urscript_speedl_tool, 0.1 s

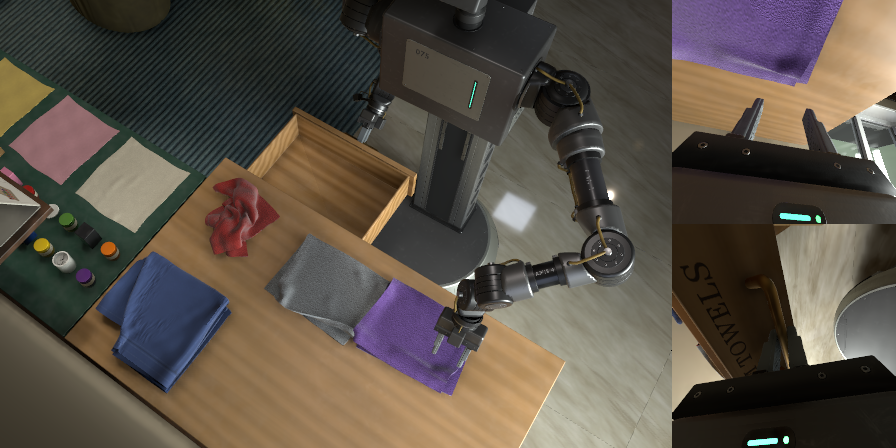R 31 1787 1209, -43 66 -62, 37 75 54, 12. L 233 1552 431, -23 89 -40, 87 0 -50, 56. Base. Camera 2482, -2 89 46, 100 3 0

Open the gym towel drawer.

speedl(in_tool([0.000, 0.028, -0.032, 0.00, 0.00, 0.00]), a=5) # right
rq_move(254) # right
speedl(in_tool([0.000, 0.000, 0.000, 0.00, 0.00, 0.00]), a=5) # left
rq_move(126) # left
set_base([0.000, 0.000, 0.00])
